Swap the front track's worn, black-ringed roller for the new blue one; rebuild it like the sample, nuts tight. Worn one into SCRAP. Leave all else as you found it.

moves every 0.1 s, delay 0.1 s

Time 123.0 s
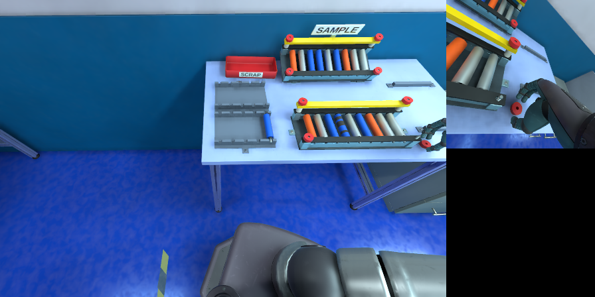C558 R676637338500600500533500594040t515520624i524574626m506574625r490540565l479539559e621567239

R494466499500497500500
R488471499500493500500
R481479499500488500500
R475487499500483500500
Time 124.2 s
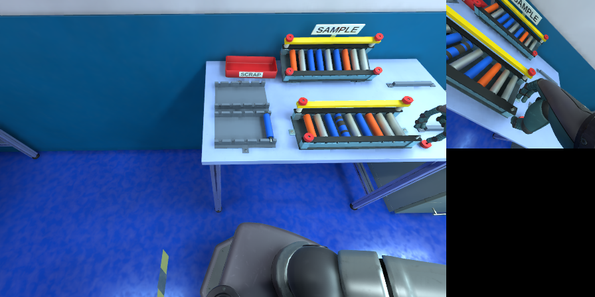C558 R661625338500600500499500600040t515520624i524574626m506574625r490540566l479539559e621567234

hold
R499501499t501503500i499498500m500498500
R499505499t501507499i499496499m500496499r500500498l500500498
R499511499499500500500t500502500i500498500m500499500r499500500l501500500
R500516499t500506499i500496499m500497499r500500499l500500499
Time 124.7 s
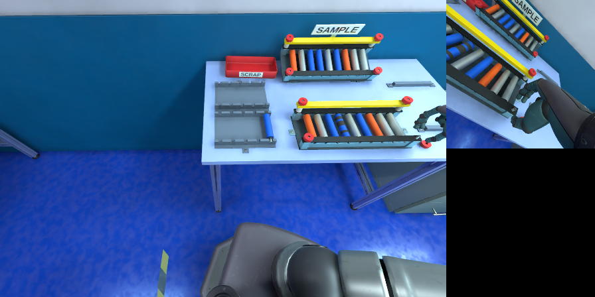C558 R661626338500600501499499600033t515524624i523572625m506572625r490540565l478539558e621568234

R500518500t500501500i500499500m500499500r500500501l500500501
R499517499t500505499i500497499m500497499r500500499l500500499
R499511499t500497501i500501501m500500501r500500501l500500501
hold
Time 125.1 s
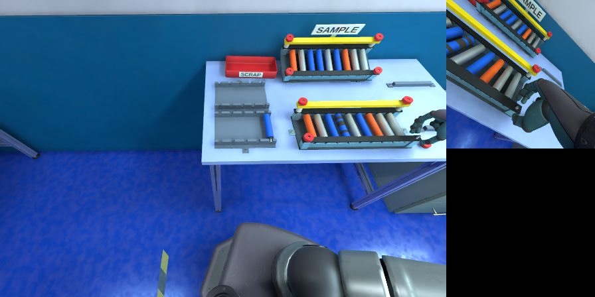C558 R661631338500600500499500600029t515526624i523570625m506570625r490540565l478539559e622569234

hold
R499500500
hold
hold
Rt500506500i500493500m500494500
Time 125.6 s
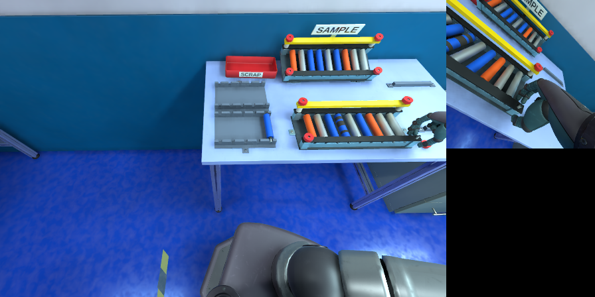C558 R661632338500600500499500600033t515523625i524571626m506571626r490540566l478539559e623570234

hold
Rt500506500i500493500m500494500
Rt500505500i500494500m500494500
Rt500505500i500498500
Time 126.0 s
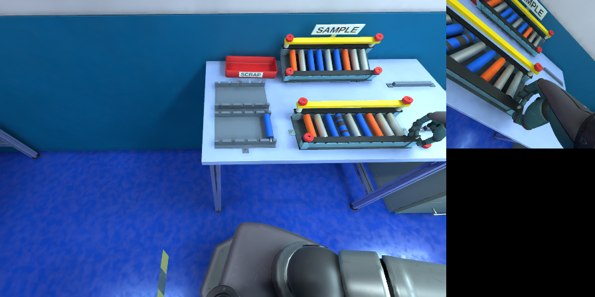C558 R661632338500600500499500600020t515530625i524564626m506564626r490540566l478539559e623570234

Rt500505498i500496498m500497498
Rt501513495i499492497m500494496r500500497l501501498
Rt502517493i498490496m500491495
R499498499t502518494i498489497r500500497l501501497
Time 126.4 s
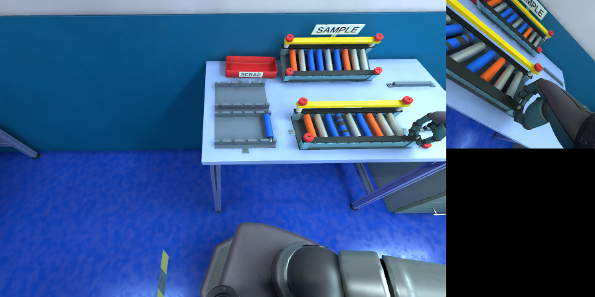C558 R661632338500600500499500600016t515532624i524563625m506563625r490540565l479539558e623570234

R499497499i498489496m499491496r500500497
R499494499r500500497l501500498
R498490499r500500497l500500498
R498487499t502518494r500500497l500500498
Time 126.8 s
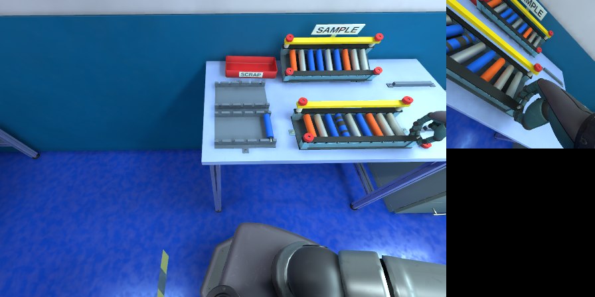C558 R661632338500600500499500600015t515532624i523562625m506563625r490540561l479540556e622570234

R498485499l500500498
R499487497500501500500r500501497l500501498
R499490493500502500500
R498494485500505500500l500501498
